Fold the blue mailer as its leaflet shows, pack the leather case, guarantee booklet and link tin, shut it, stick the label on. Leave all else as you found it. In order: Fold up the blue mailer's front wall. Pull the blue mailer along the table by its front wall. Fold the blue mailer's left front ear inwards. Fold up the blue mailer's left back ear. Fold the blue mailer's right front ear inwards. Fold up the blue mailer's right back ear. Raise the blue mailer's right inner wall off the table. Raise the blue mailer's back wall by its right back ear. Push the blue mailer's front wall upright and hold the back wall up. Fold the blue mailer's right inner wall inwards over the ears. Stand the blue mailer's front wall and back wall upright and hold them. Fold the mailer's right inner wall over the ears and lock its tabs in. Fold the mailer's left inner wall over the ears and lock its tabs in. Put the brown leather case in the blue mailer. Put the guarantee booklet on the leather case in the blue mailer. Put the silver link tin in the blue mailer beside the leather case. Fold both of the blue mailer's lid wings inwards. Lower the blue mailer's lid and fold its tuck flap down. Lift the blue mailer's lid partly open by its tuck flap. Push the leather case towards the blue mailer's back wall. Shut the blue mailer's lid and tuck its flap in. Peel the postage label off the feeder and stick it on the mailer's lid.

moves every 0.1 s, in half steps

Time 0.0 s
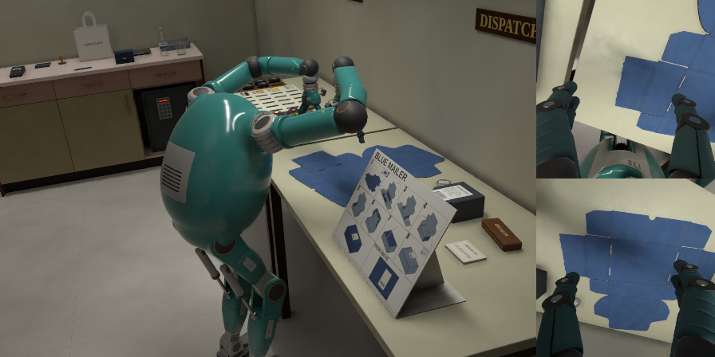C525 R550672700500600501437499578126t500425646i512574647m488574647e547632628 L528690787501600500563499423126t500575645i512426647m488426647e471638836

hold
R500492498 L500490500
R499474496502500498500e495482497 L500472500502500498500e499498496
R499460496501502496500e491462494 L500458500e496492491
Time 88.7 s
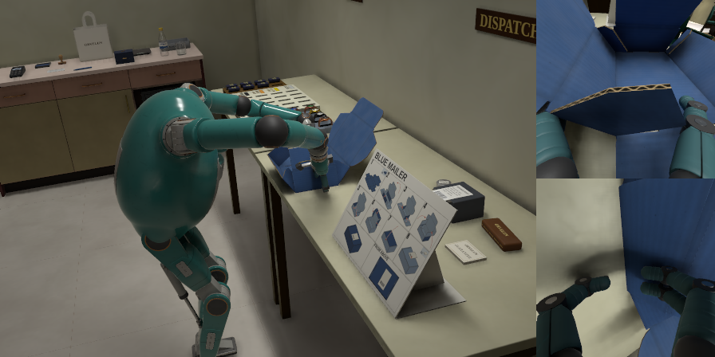C525 R526715703505589545479456588037t500472630i512527631m488526630e490633614 L529717759510537408401500489126t500583640i512416641m488418641e453680836

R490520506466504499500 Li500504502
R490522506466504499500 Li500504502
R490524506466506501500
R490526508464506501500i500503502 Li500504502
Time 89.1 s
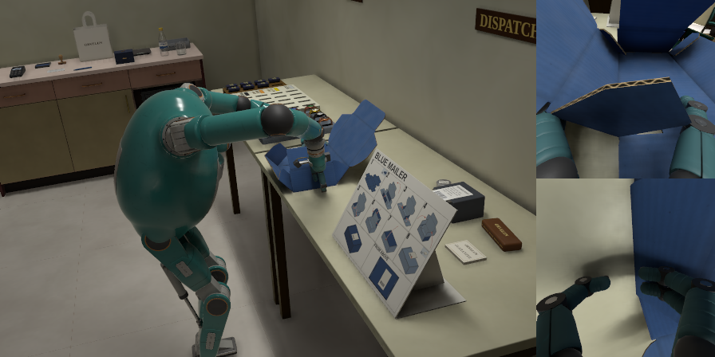C525 R525718702506597525482477596035t500472630i512523629m488526630e494628624 L529717759511537408401499488126t500583640i512416641m488418641e453680836

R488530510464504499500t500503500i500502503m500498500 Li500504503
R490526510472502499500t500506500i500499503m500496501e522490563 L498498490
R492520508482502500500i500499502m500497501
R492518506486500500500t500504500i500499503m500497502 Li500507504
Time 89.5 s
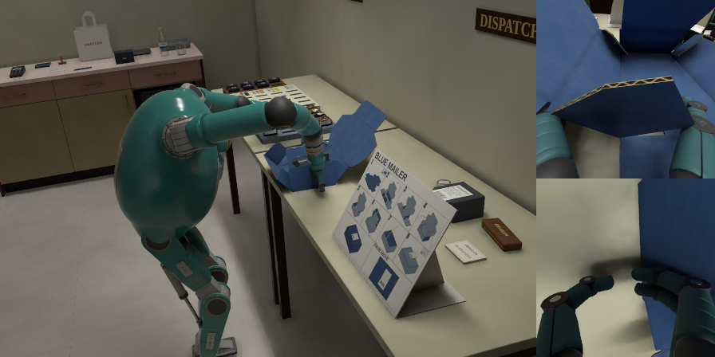C525 R524719702507599513484488598022t500477630i512515628m488518629e497626631 L529718760512536407401499487126t500583640i512415641m488418641e452680836

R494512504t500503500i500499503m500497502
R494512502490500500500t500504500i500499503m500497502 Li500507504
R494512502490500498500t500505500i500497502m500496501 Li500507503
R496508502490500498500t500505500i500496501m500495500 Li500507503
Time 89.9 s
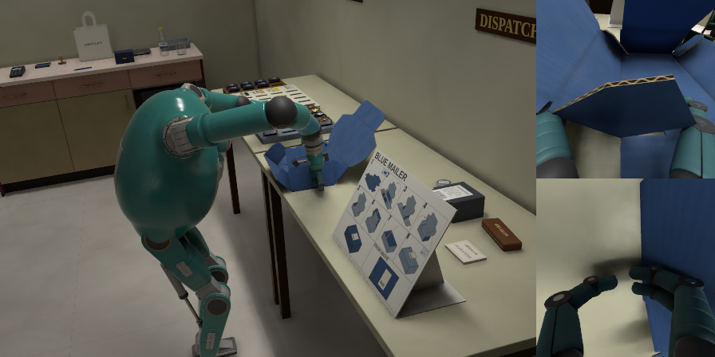C525 R523720702507599511484491598014t500482630i512512630m488514631e497626632 L529717760511536407401499488126t500583640i512418642m488418641e453680836

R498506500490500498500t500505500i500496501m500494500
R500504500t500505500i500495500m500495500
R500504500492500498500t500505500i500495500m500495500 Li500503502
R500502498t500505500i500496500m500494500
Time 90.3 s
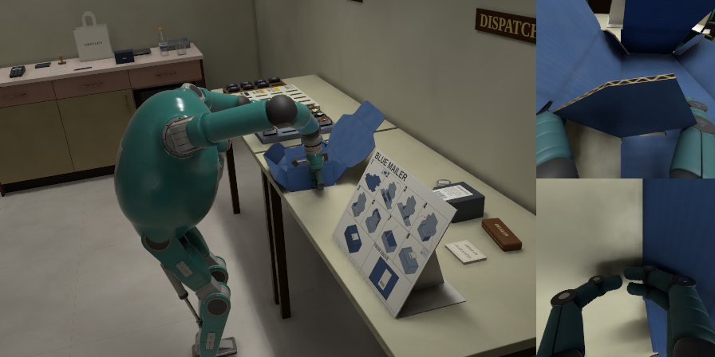C525 R523720701508599508483494598002t500488630i512505631m488508631e498625633 L529717759511537408401500488126t500583640i512420643m488418641e453680836

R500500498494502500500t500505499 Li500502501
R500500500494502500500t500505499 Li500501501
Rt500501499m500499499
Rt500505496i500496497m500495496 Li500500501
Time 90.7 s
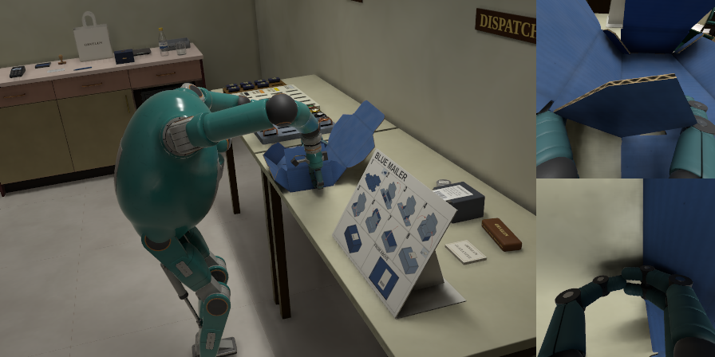C525 R523719701508600506484496599000t500492629i512503630m488504631e498625634 L529717759511537408401500489126t500583640i512419643m488418641e453680836

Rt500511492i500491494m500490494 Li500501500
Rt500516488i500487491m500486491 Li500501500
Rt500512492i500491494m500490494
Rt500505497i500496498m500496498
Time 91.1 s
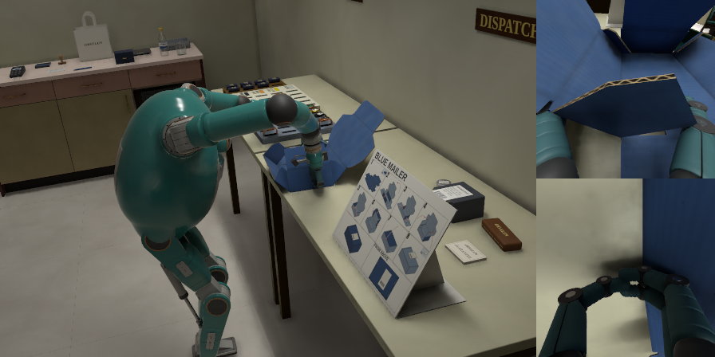C525 R523719701508600505484496599000t500497626i512500628m488500628e498625634 L529717759510537408401500489126t500583640i512419642m488418641e453680836

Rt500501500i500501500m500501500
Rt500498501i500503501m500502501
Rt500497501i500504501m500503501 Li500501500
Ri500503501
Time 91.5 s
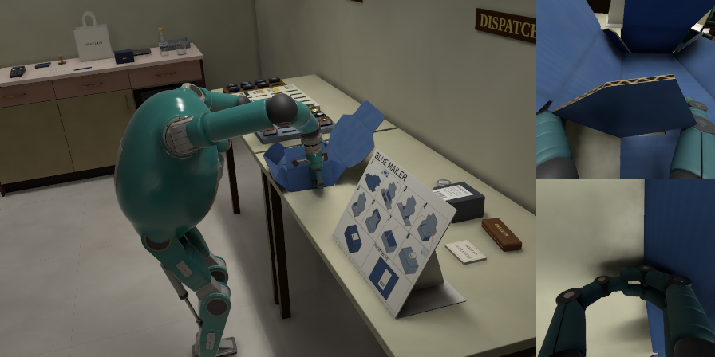C525 R523720701508600505484496599000t500494628i512502629m488503629e498625634 L529717759510537408401500489126t500583640i512418642m488418641e453680836

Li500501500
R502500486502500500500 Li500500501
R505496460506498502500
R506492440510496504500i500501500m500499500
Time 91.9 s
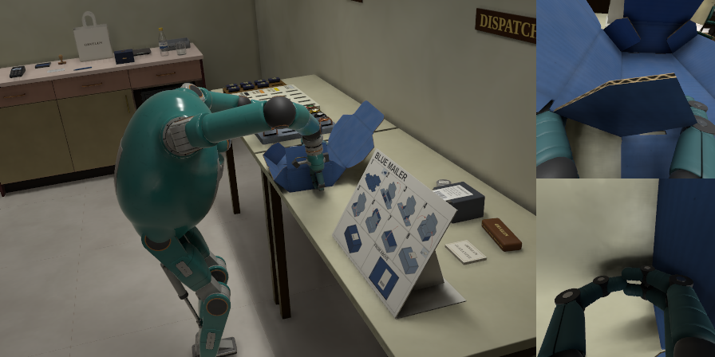C525 R524719695507599509483493598000t500493628i512504630m488504630e496625630 L529717759510537408401500489126t500583640i512418642m488418641e453680836

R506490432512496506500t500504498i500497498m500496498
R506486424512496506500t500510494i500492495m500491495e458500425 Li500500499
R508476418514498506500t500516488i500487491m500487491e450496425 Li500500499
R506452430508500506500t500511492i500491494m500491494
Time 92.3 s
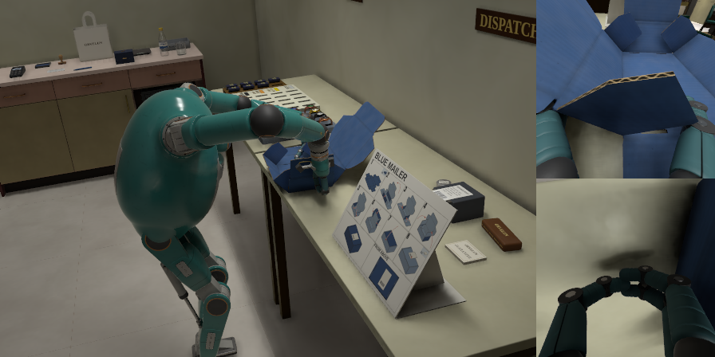C525 R526714679502598518481482597000t500497626i512501628m488500628e487625613 L529717758510537408401500489126t500583640i512419642m488418641e453679836

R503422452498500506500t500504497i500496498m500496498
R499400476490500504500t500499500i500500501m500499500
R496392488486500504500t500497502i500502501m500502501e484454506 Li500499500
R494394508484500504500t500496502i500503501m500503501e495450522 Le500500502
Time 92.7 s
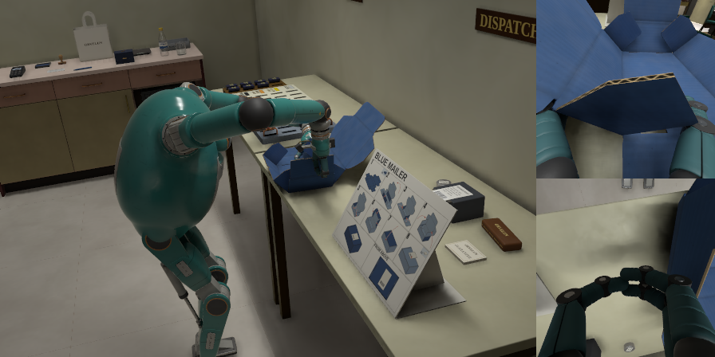C525 R526692674500599511481489598000t500495627i512502629m488502629e481618609 L529717758510537408401500490126t500583640i512418642m488418641e453679835

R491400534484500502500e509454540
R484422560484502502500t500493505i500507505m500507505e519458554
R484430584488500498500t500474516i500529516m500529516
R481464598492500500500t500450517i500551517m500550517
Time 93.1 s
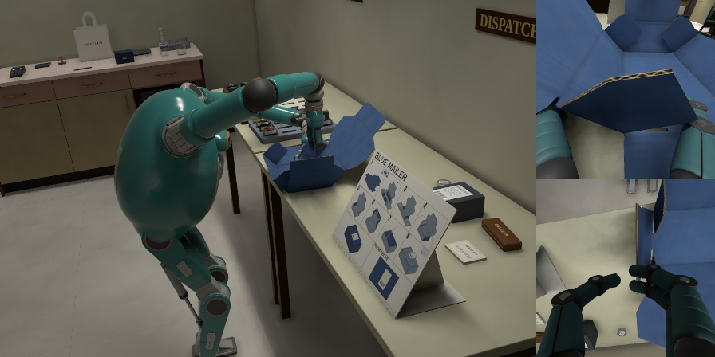C525 R522676688500600501481499598025t500478639i512520641m488520642e484608620 L528717758510537408401500489126t500583640i512417642m488418641e453679835

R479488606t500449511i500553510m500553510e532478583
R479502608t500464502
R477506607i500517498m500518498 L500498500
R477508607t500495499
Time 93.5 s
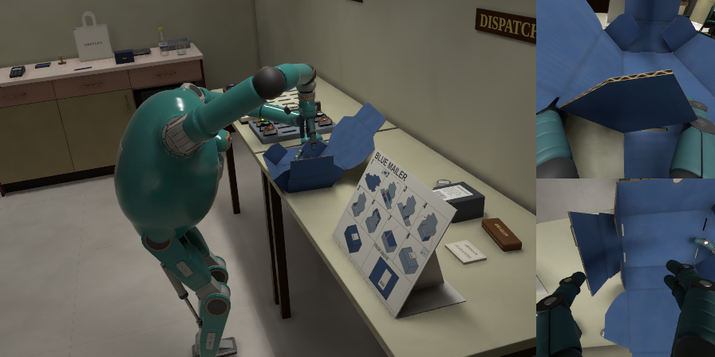C525 R517677711500600499482501598114t500433646i512564647m488564647e490605638 L528717758510537408401500489126t500583640i512417642m488418641e453679836

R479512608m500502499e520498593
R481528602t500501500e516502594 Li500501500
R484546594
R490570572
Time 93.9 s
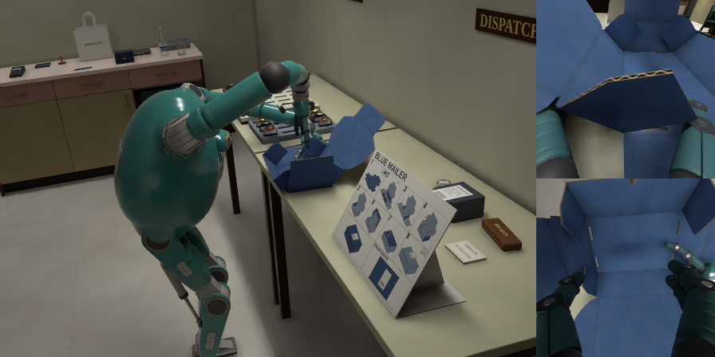C525 R512684732499600499482501598115t500434646i512565646m488565646e495607658 L528717758510537408401500489126t500583640i512418642m488418641e453679836

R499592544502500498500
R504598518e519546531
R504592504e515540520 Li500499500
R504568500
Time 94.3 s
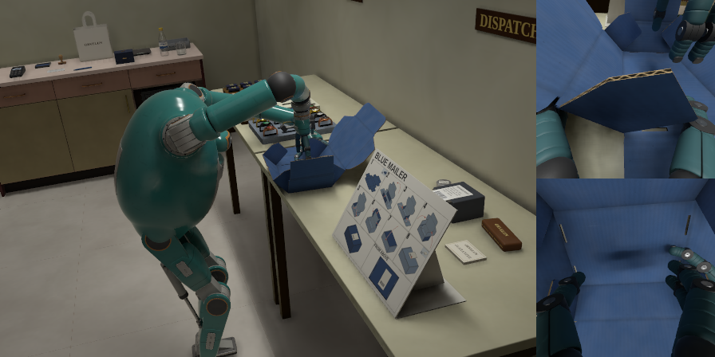C525 R513704736500600500482500598115t500434646i512565646m488565646e499616666 L528717758510537408401500489126t500583640i512418642m488418641e453679836

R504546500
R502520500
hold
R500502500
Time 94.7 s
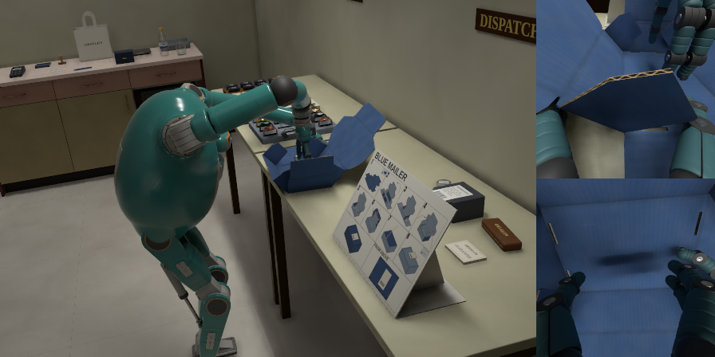C525 R513709736500600500482500598115t500434646i512565646m488565646e500620667 L529717758510537408401500489126t500583640i512417642m488418641e453679836

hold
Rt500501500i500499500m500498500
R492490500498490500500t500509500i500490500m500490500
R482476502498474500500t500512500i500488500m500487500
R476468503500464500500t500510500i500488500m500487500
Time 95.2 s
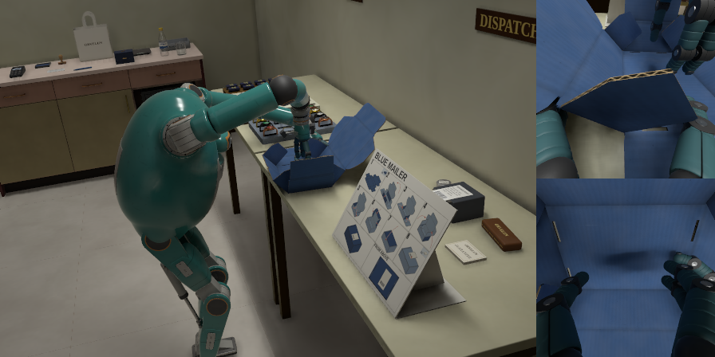C525 R511706736500600500473500596099t500441646i512557647m488557646e500619667 L529717758510537408401500489126t500583640i512417642m488418641e453679836

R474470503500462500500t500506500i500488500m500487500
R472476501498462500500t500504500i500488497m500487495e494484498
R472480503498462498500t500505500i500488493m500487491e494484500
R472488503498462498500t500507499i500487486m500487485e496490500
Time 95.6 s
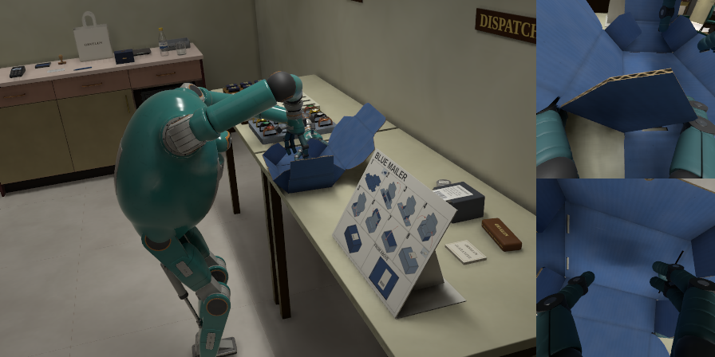C525 R506701736501600499446501584076t500448646i512542643m488539642e498615666 L528717758510537408401500489126t500583640i512417642m488418641e453679836

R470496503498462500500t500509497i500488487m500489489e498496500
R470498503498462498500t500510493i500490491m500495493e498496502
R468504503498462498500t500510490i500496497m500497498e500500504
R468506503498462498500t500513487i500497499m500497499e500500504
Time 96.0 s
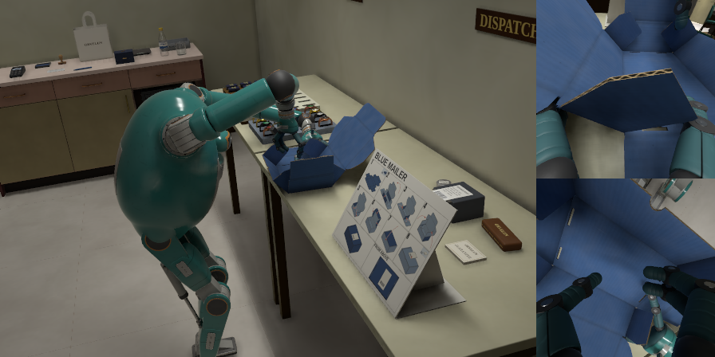C525 R499701737502600499425503566052t500461639i512529631m488529631e498615666 L528717758510537408401500489126t500583640i512417642m488418641e453679836

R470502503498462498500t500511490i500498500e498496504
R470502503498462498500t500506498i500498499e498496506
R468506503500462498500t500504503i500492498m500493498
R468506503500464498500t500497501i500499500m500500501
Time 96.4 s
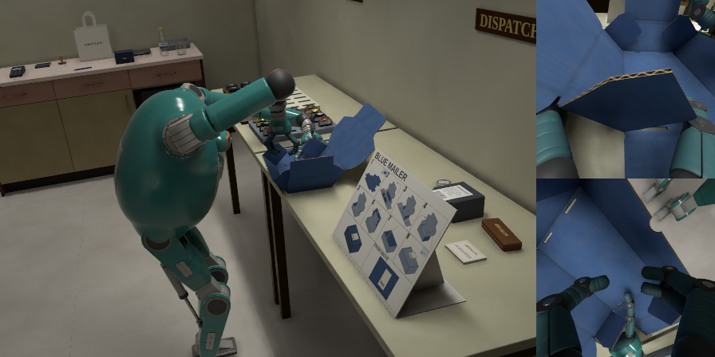C525 R492701737504600499409504541038t500471632i512526630m488526630e498615667 L528717758510537408401500489126t500583640i512418642m488418641e453679836

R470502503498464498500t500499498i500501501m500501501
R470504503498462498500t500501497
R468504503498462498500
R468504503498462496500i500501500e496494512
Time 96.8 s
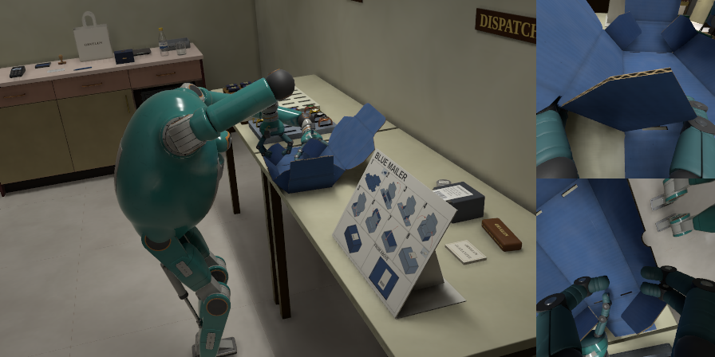C525 R486702738506600500401506514038t500471630i512526631m488526631e498615669 L528717758510537408401500489126t500583640i512418642m488418641e453679836

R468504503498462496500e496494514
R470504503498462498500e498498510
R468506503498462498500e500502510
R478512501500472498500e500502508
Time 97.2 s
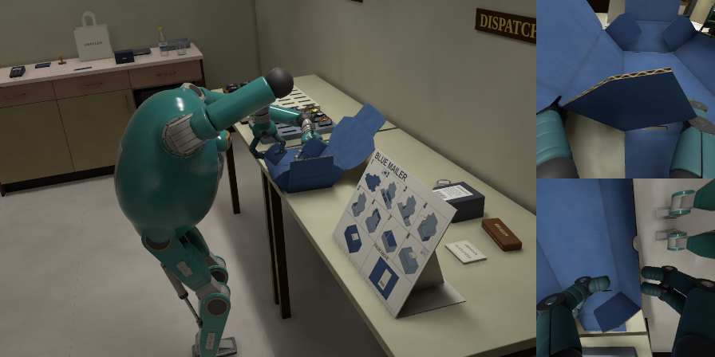C525 R479703738509600501402509485038t500472630i512527631m488526631e497614672 L529717758510537408401500489126t500583640i512418642m488418641e453679836

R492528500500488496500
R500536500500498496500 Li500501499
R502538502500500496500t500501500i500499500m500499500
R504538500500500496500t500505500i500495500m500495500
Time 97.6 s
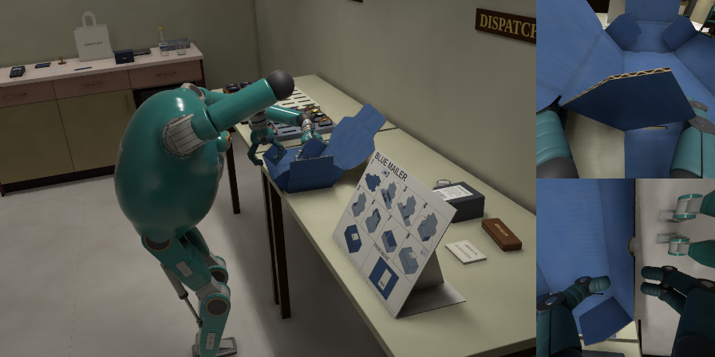C525 R478709738511599502403511480038t500472630i512527631m488526631e498618675 L528717758510537408401500489126t500583640i512419642m488418641e453679836

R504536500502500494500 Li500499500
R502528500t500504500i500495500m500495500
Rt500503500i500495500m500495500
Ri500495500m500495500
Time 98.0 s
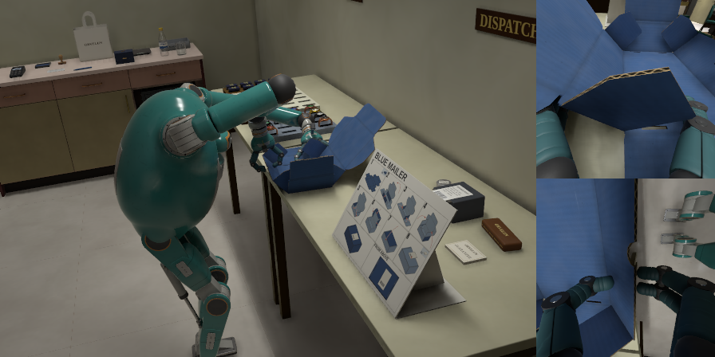C525 R478715738514599503403514480028t500477630i512522631m488521631e499621676 L528717758510537408401500489126t500583640i512418641m488418641e453679836

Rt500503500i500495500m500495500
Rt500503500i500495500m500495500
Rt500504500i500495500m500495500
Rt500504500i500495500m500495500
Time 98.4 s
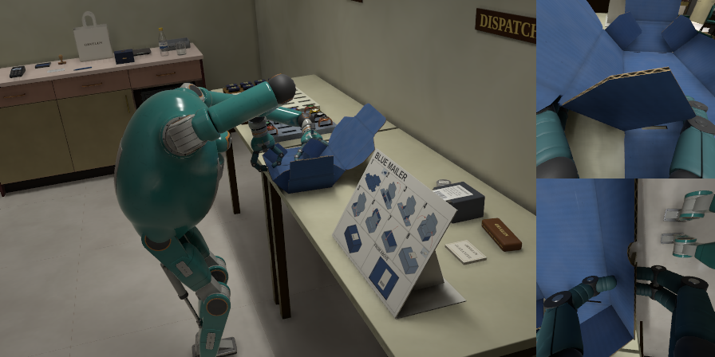C525 R478715738514599503403514480017t500481630i512515631m488515631e499621676 L528717758510537408401500489126t500583640i512418641m488418641e453679836

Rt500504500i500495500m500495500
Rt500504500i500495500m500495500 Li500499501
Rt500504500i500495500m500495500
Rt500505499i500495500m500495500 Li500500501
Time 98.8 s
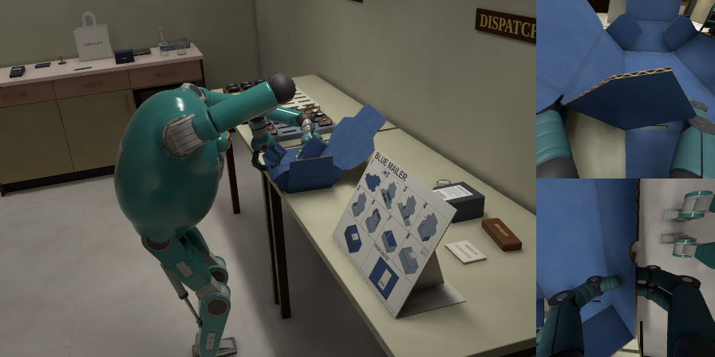C525 R478715738514599503403514480007t500485630i512509631m488509631e499621676 L528717758510537408401500489126t500583640i512416642m488418641e453679836

Rt500500499i500498500m500495500
Rt500507495i500495496m500495496 Li500501500
Rt500514490i500490493m500490493 Li500501500
Rt500518487i500487491m500488490
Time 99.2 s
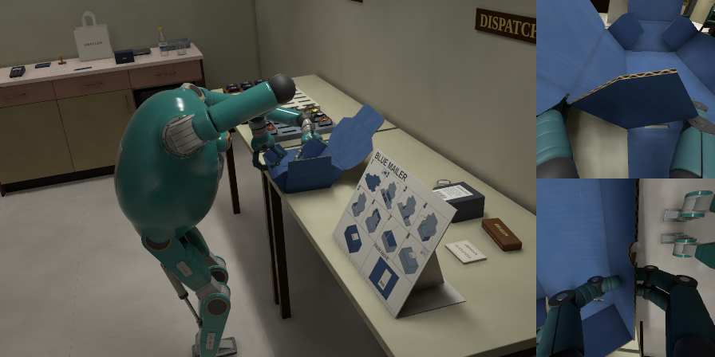C525 R479715738514599503403514480003t500487629i512507629m488506630e499621676 L528717758510537408401500489126t500583640i512418642m488418641e453679836

Ri500488493m500488492
Rt500518489i500487494m500487493 Li500500499
Ri500488494
Lt500504498i500496497m500497498
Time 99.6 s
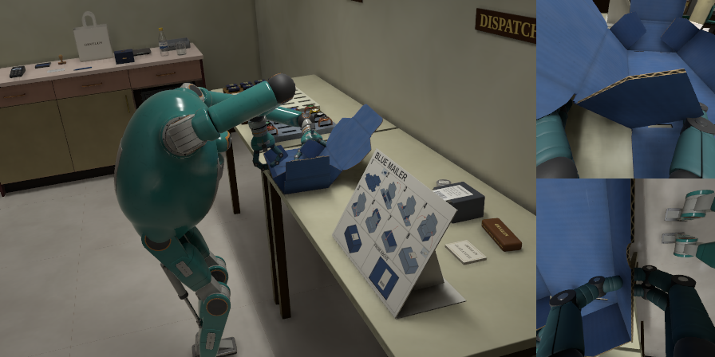C525 R479715738515599503403515480000t500488629i512506629m488505629e498620676 L528717758510537408401500489126t500583640i512419642m488418641e453679836

Rt500517488i500488493 Lt500512492i500485490m500488492
Lt500518485i500475482m500480487
Lt500514488i500476482
Li500483485
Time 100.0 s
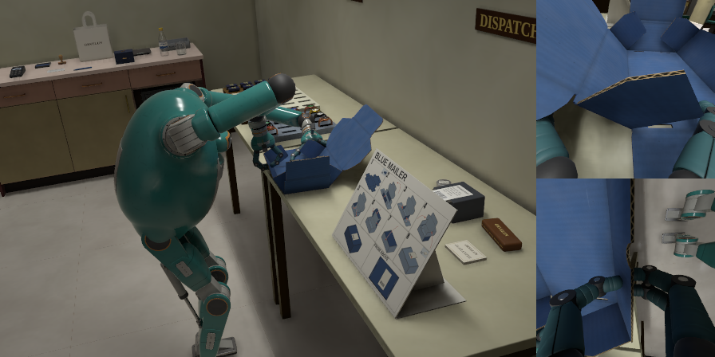C525 R479715738515599503403515480000t500488629i512506629m488505630e498620676 L528717758510537408401500489126t500600627i512395627m488399630e453679836

Li500489489m500497498
Li500496495
Li500499498
Li500500499
L498504512502510498500i500501499
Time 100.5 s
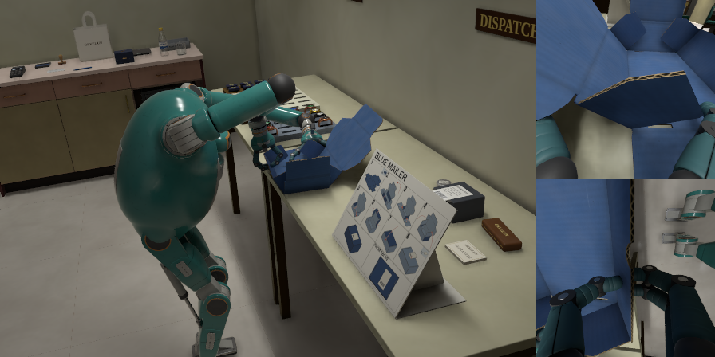C525 R479715738515599503403515480000t500488629i512506629m488505630e498620676 L529717758510537408401500489126t500602626i512392623m488397628e453679836

L493508526502520494500i500501499
L491510532500526492500i500501499
L489512532500526494500i500502501
R508506498498500504500 L495508522500518496500i500502501
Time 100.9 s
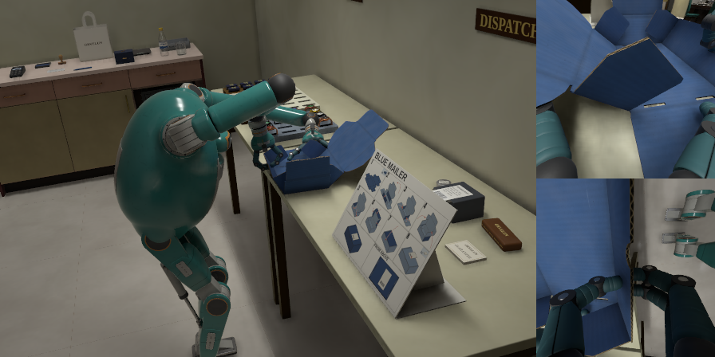C525 R479715738515599503403515480000t500488629i512505629m488505629e498620676 L526719765496537407400505506126t500602626i512397629m488397629e457680832

R520504499 L502502506
R528506497498500504500 L504500498
R532508497498502506500 L504498496
R534510495 L506498494i500492492
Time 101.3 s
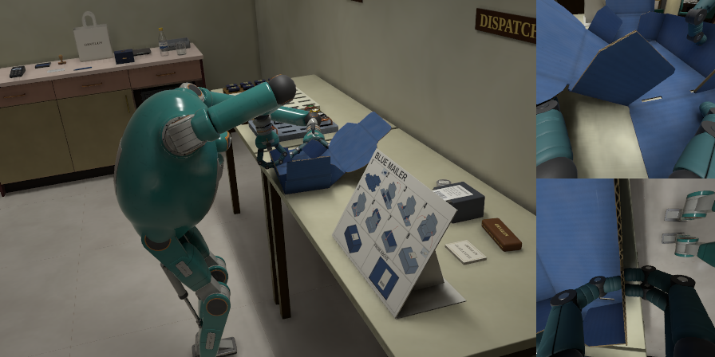C525 R483714739512599502403513481000t500489628i512504628m488504629e499621674 L526719765493537408401505510126t500602626i512401633m488397629e459680831

R536508495500500504500e504506486 Li500494494
R536506497498502504500 L504498496i500494493
R534506497498502504500 L506498498i500495493
R532506497 L506498496i500497496
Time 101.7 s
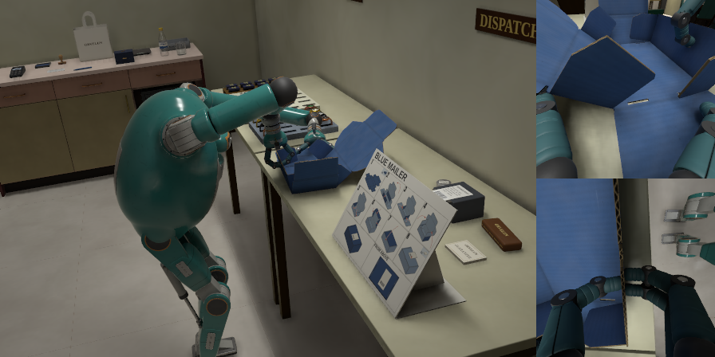C525 R490714739510600501402510482000t500489628i512505628m488504629e500622671 L528719764493537408401505509126t500602626i512399630m488397629e460680830

R534506497500502502500 L504500496i500498496
R534506497500502504500 L504500496500502500500i500498495
R534504499 L504500498i500497494
R536504499498502502500 L504500496i500497493
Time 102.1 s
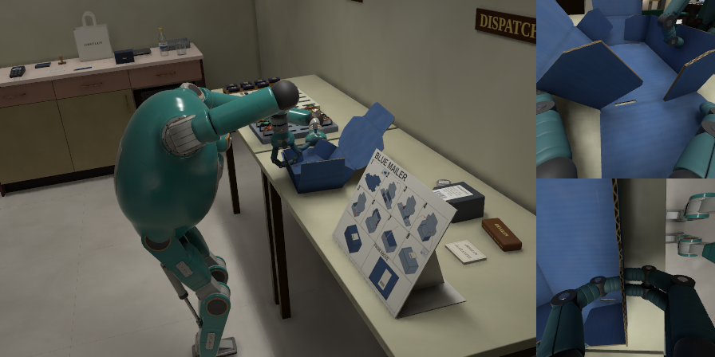C525 R496714739508600502402508482000t500490628i512505629m488504629e501624669 L528719764492537408401505510126t500602626i512398630m488397629e461680829

R534504499498502502500 L504498496i500497492
R534504499 L504498496i500495491
R534502499500502502500 L504498496i500494489
R526502499 L504500496i500494488
